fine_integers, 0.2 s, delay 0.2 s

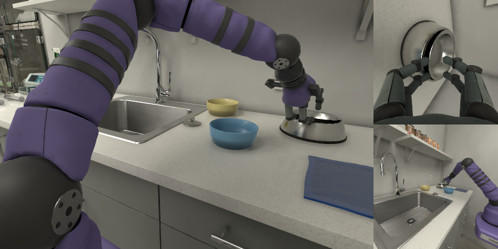R 674 -287 989, 68 -32 -66, 60 -27 75, 26, tips 19 -20 143, 18 22 146, -18 24 146, -18 -19 143. Camera -27 -261 1145, 83 46 -32, 49 -87 1
67412,-28661,98889,19792,12803,5700,2600,1853,-1981,14285,1842,2219,14615,-1842,2369,14636,-1842,-1924,14320

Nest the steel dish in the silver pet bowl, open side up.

66977,-28387,98333,19852,12901,5661,0,1854,-984,14248,1842,128,13914,-1842,234,13932,-1842,-331,13983
